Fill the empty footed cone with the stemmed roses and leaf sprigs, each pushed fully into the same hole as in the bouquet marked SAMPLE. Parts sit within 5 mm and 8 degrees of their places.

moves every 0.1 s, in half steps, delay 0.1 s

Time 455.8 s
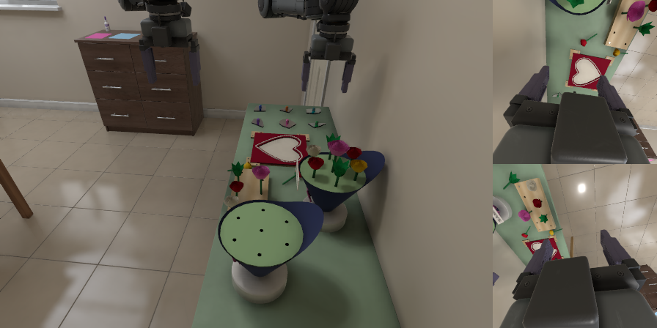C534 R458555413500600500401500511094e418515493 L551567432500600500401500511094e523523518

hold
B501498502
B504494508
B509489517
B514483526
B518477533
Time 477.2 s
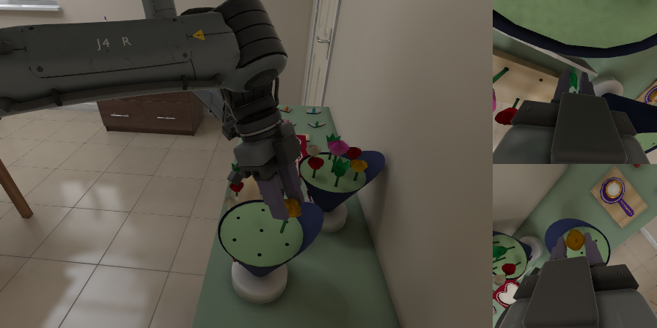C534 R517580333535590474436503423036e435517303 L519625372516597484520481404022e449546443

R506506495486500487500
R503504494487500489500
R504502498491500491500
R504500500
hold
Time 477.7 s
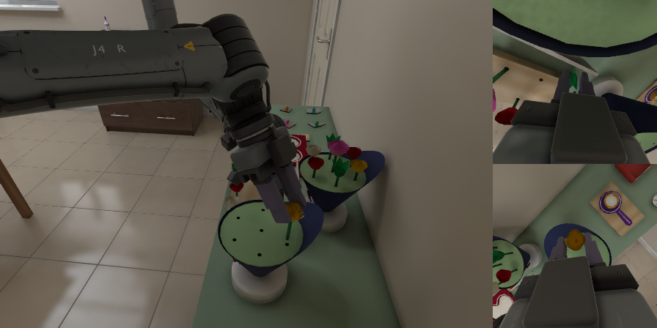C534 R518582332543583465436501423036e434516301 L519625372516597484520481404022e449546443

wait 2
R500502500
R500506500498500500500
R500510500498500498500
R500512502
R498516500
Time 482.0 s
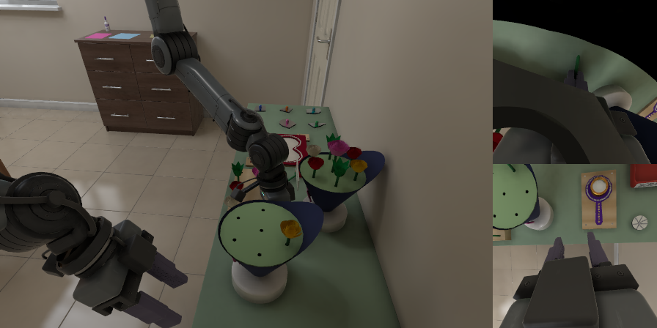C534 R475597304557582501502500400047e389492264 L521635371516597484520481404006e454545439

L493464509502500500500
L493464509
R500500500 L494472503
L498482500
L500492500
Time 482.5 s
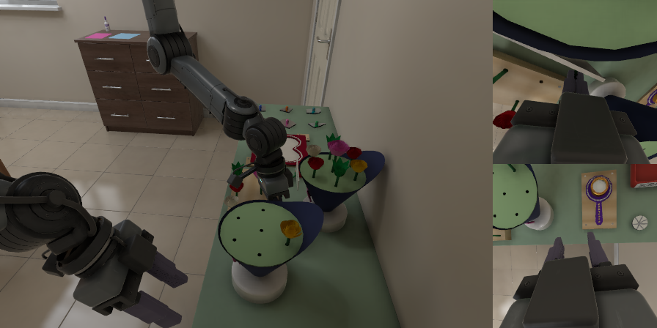C534 R475597304557582501502500400047e389492264 L519626372516597485520481404005e450546443

hold
hold
R504490502500498498500 L498492502498496498500
R513478505502494496500 L498480504494494497500
R521462512503488490500 L493464509489488495500e473504527
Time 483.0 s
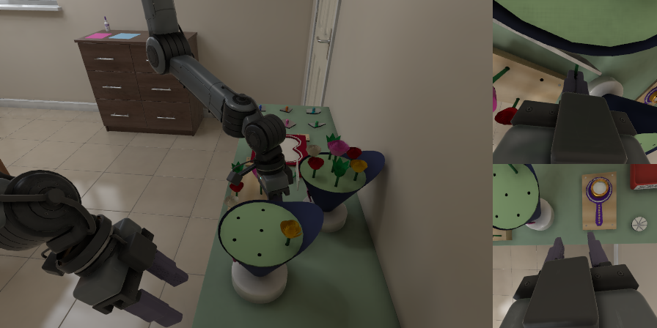C534 R476596305558582502503500400047e389491264 L519624373517597484522480404005e449546444

R530448519502480486503 L491450513487482493500
R537440526502476482500 L484442522483478490500
R538440532499474478500 L477438525479476490500
R532446535497474476500 L469438532475474491500
R530452535497474476500 L467438532473474491500
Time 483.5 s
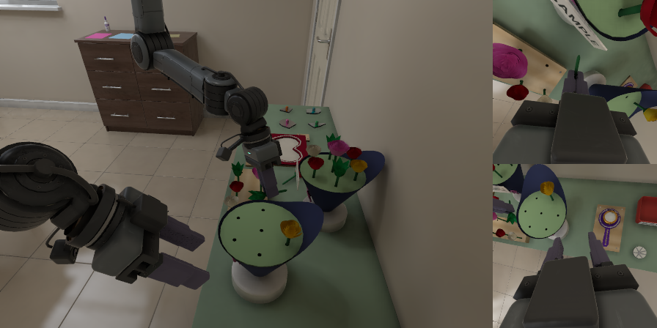C534 R484581311568571516524499403050e387488262 L514609378529592473537463415005e436546454

R526458533497474474500e504494498 L465436524473478493500
R522462534495474474500 L465432510471480495500e415478516
R518466534495474474500 L472432487470482497500e431478494
R516470534495474474500 L482436462468484502500e446482470
R514472533495476474500 L497446436466488506500e472492451
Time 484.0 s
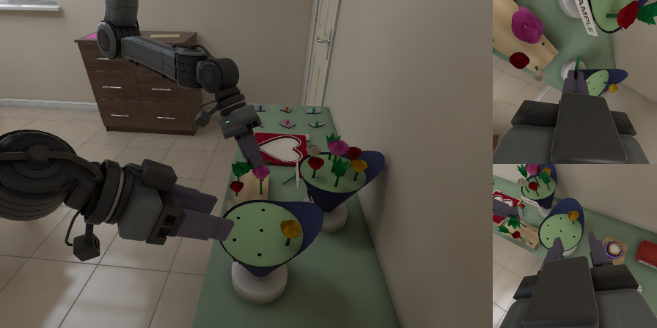C534 R491570321577555532546487412050e387487262 L506591380539581456550441437005e413541459

R514474533495476474500 L507456419467492508500e507504457
R514476533495476472500 L516464414467494512500e537514468
R514478535495476472500 L520468413467498514500e558520475
R512482533495478476500 L521470419468500518500e561518469
R513484529496482480500 L520468425470500520500e558512463
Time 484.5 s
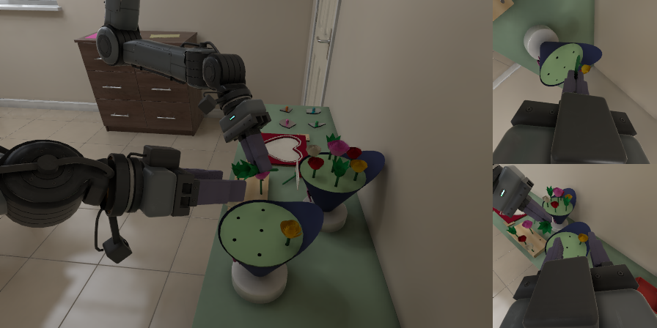C534 R494563330580537548559469425050e390489263 L509580358535567435560430460005e417543449

R511490523496488486500 L517466434474502517500e557510467
R508496515499492492500 L514468450478502517500e552508480
R503498508500496496500 L508476469483502512500e541506491
L504484483491502507500e526504499
L501492494e514502500
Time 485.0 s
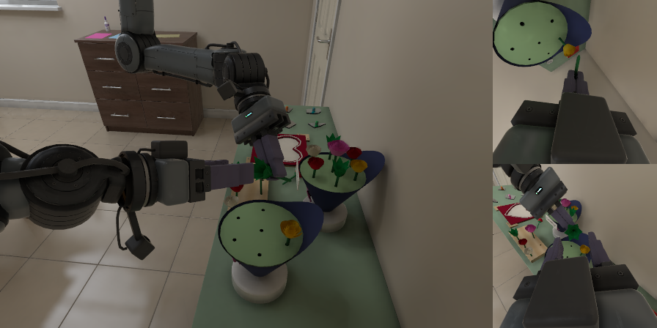C534 R497561335578530554562462432050e394491264 L513572344525557422570433474005e430545442

R500500500
L500500500498500500500
hold
hold
R504502502504500500500
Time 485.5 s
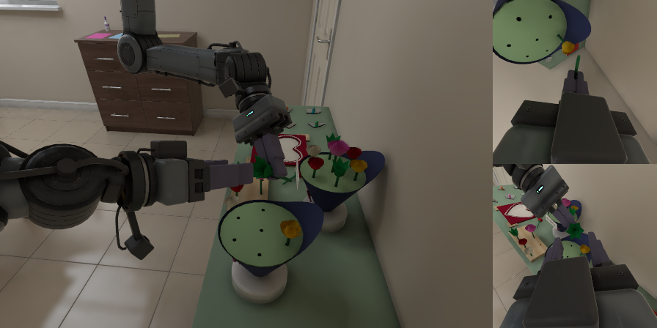C534 R496561335578530554562462432050e394491264 L513572343525556421570433475005e432546442

R509504505506502501500
R517508512512502503500
R524510515516502502500
R526512519518502502500
R528512519516502502497
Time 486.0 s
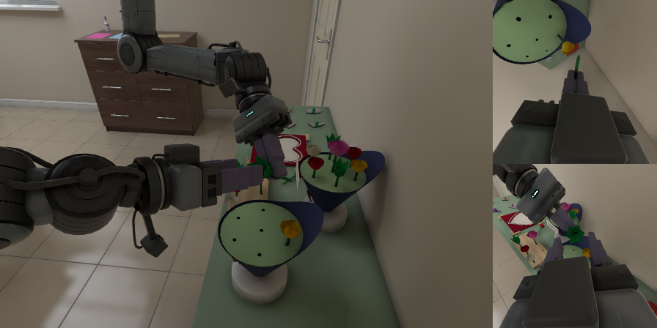C534 R501563337579526556562470427050e397495266 L513572343525556421570433475005e432546442

R524510517510502503500
R519506512506502501500
R513504507
R507502505
R502500502500500500497
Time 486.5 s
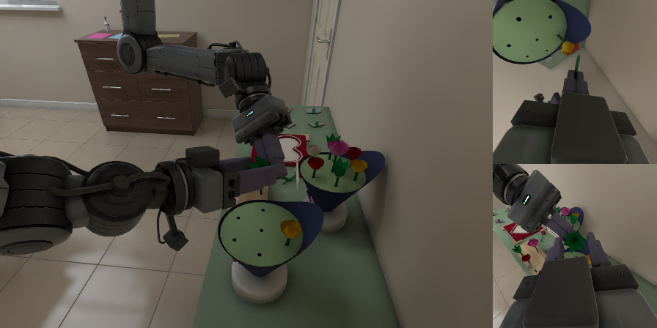C534 R506565341579522557561476424047e402500270 L513572343525556421570433475005e432546442

hold
R500500500500500500497
R500500500
R500500500500500500497
hold
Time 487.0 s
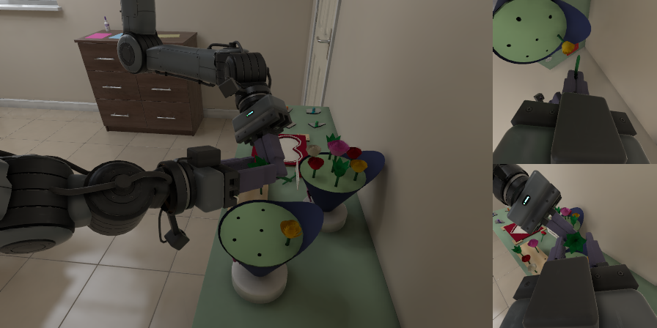C534 R506565341579522557561477424039e402501270 L513572343525556421570433475005e432546442

R500500500500500500497
hold
L500500500500500500517
hold
hold
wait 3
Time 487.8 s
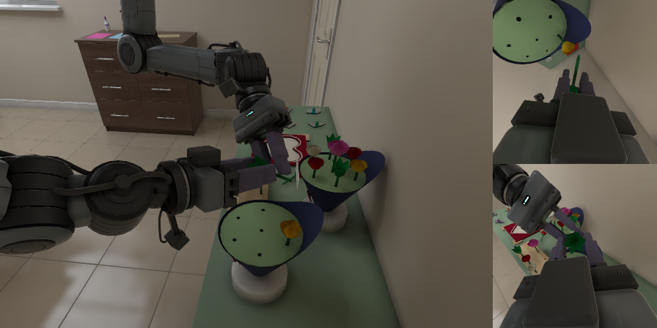C534 R506565341579522557561477424039e402501270 L513572343525556421570433475022e432546442

L500498502
L499494508
L496490517
L490484535
L486482554
R498502498498500504500 L484488574502502500500
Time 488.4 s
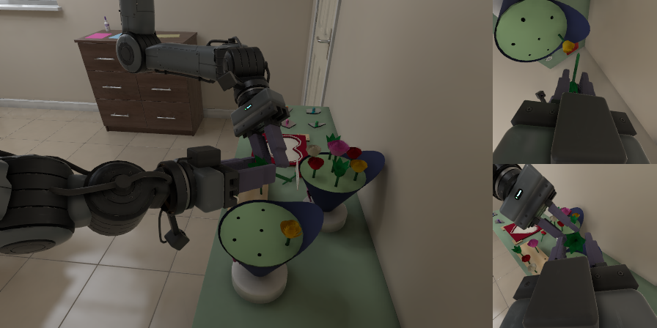C534 R506565341579522557561476424039e402501270 L512569348525556421570433475022e430546444

R496504496497500508500 L484500586
R491506493494502515500 L489516594506506503500
R487510491493504523500 L493530599511510505507
R492514487491504527500 L503536600517514506500
R492518483488504532500 L507542600521518510515e577494590
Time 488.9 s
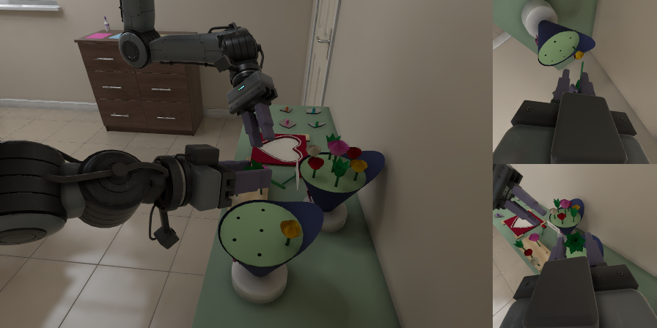C534 R504567340577533555562481424039e402497268 L508571372521560423570436469022e428545459

R496516482488504534500 L517544599525520511500e604480615
R500516482488504532500 L523546598527522511507e619462621
R502518480488506532500 L529550595527522511500e621446607
R502518480486508532500 L535550593528520513507e619436587
R506516479486508532500 L542550588528518513500e620432563
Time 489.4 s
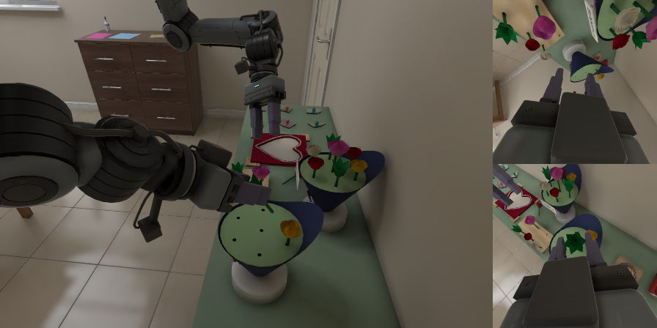C534 R503572335565561546563491423039e406488265 L512583399501578437567452443044e455538488

R508514481486506532500e553470508 L550550583528516513500e617432537
R506514481486508532500e558470513 L555552576528516515500e614436509
R504514483486508532500 L560554570530516517500e610442479
R504516483485508528500 L564556563528514515500e605452454
R506514485487506524500 L567558555526512515500e595460433
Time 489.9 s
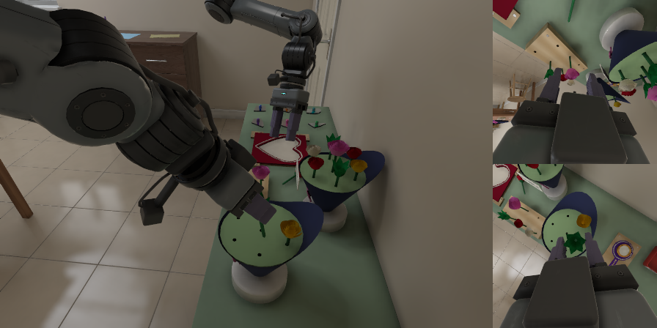C534 R504576330546583532559498419039e419481268 L526598421481590461561480423051e486520495

R503512492492504515500 L561558541521510512500e581470418
R502508496495502509500 L556556528515508508500e566476410
L542554519511504505500e548484410
R500502498500500502500 L532548512506502501500e531492418
L521546506e522498415
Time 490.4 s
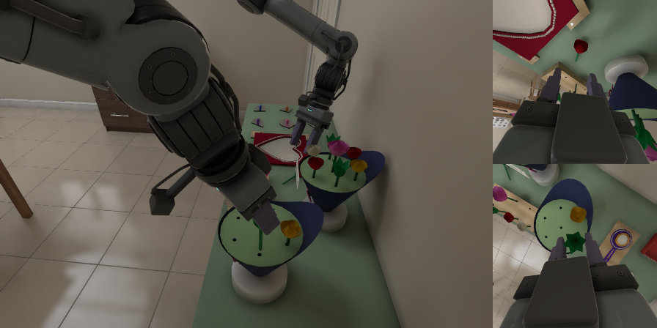C534 R506579327536590524556499417039e427479272 L542613431469592478555499417051e507512473

R498500500 L514544500502500500500e517496405
L508536499e511496416
L512520503e503496441
L509508507e501498472
L504502504e499500492
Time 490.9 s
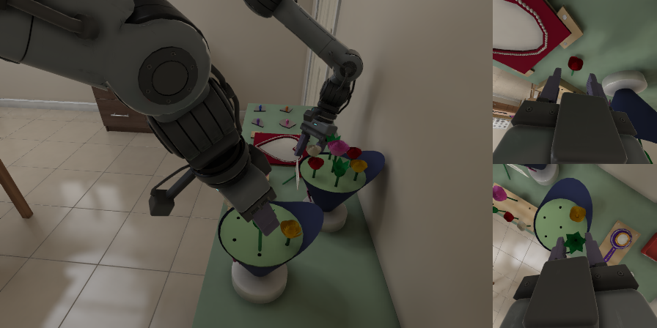C534 R505579327536590524556500417039e427479272 L546623432468593479555500416051e511511451

Le498502500
hold
hold
R500502500
R500506500
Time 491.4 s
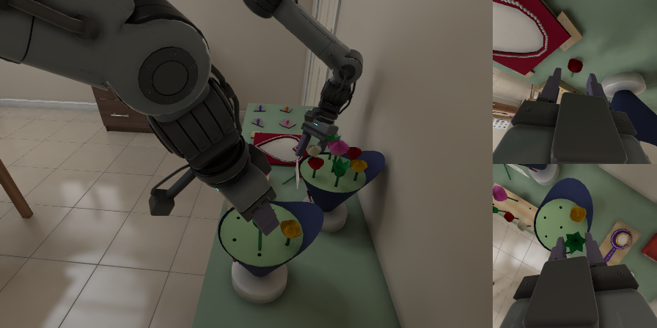C534 R505579327536590524556500417039e427479272 L546623432469593480555500416051e511511450

R500510500
R500512500
R500518500
R500522500
R500524502
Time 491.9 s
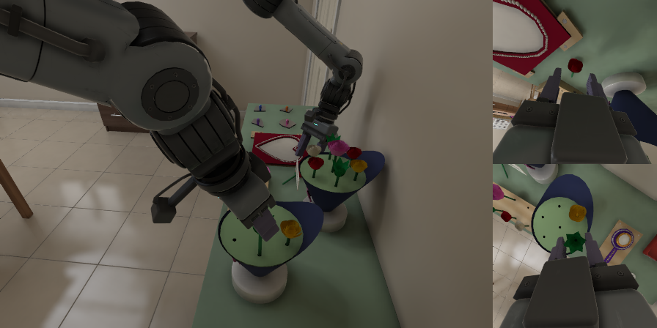C534 R505582327536590524556500417039e427481273 L546623432468593480555500416051e511511449

R500526500
R500526498
R498522500
R500514500
R500508500500500500511
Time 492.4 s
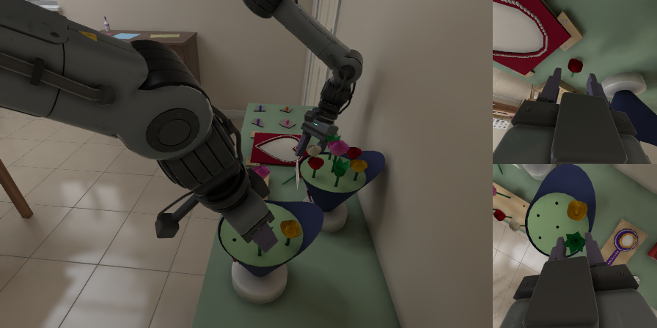C534 R505589327536590524556500417039e428485274 L546623432468593480555500416051e511511449

R500502500
hold
R498500498
hold
R500500500
hold
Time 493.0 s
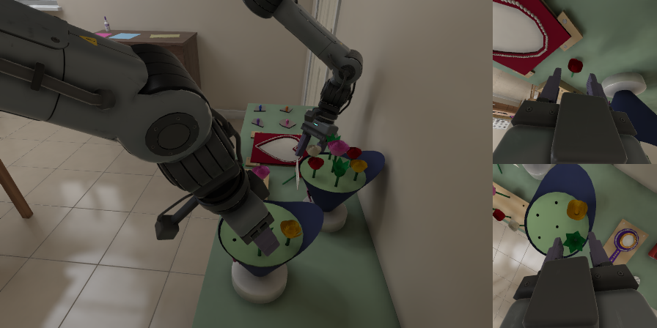C534 R505589327536590524556500417050e428486274 L546623432468593480555500416051e511511449

hold
hold
R500494500 L498508498
R498484498 L494518497500500498500
R493470495 L487532491
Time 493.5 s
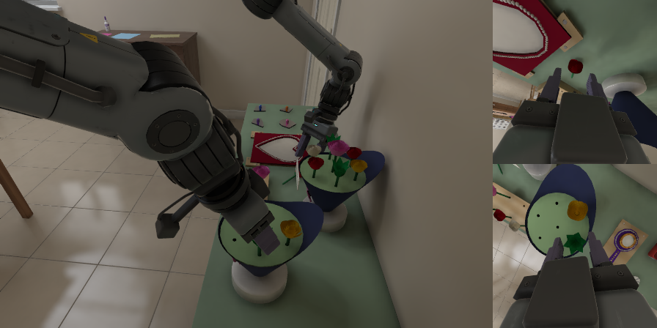C534 R505588327536590524556500417050e428486274 L546625432469593480555500416051e511512449

R489460491502502496500e480474480 L485542492502500498497
R478454482503506490500 L485542490
R463456472506508485500 L487536491
R448468464510512481500 L491524495500500500497
R439476457513514474500 L496512496
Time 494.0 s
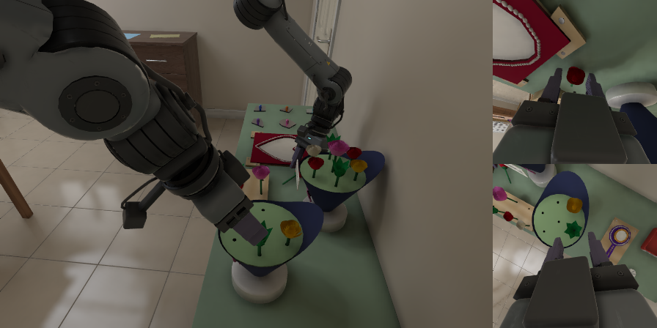C534 R499577322545586525552498414050e417480267 L542634430470593480555500416045e507517444

R432482453515514472500 L500504500500500500497
R428484452515514474500e367496481
R434484455513512476500e384490491 L500500500500500500497
R445484460512510479500e407488499
R459490473508506485500 L500500500500500500497
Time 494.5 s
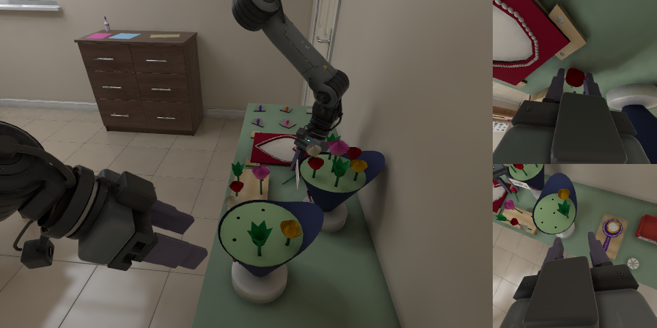C534 R481572310566569528540499408050e383479260 L542635429469593480555500416039e506517444

R476494485505504491500
R491496493 L502500500500500498497
R498498498
L500500502
hold
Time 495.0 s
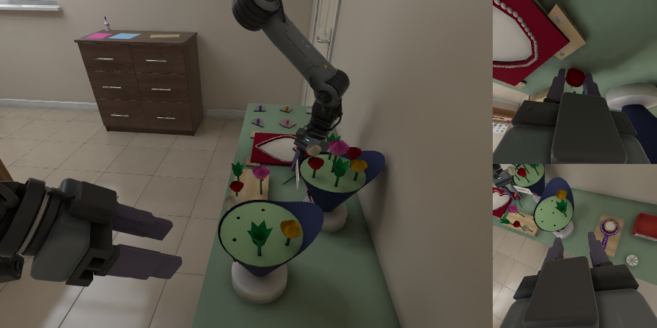C534 R476571306571565528537500407050e374478260 L542635429470593480555500416037e506517444

hold
hold
L502494502
L506486503
L511472507500500502500
L511460509e524472537
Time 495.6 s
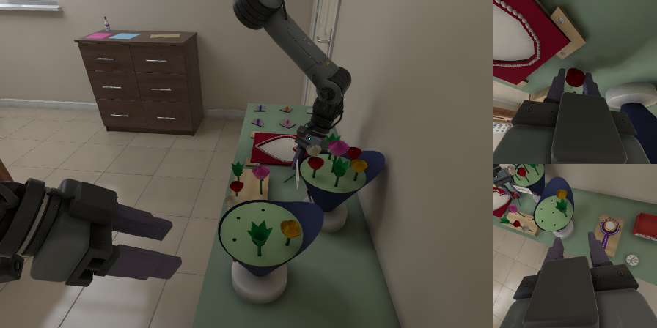C534 R476571306571565528537500407050e374478260 L543633430470593480555500416037e506517444

L513444509e534458585
L513430511
L507424509500502496500
L498424502497504492500
L490428497496508486500e482472609
